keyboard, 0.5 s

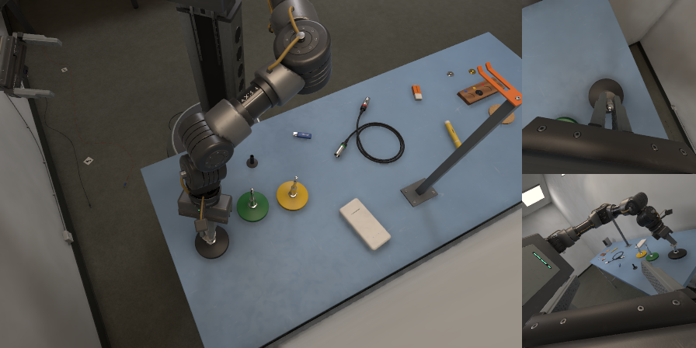R -467 519 544, 100 7 -4, -6 36 -93, 110. L -125 745 239, -7 94 -33, -98 0 19, 11. Camera 1636, 0 88 47, 100 -1 0

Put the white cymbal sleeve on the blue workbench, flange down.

L> r54 x11
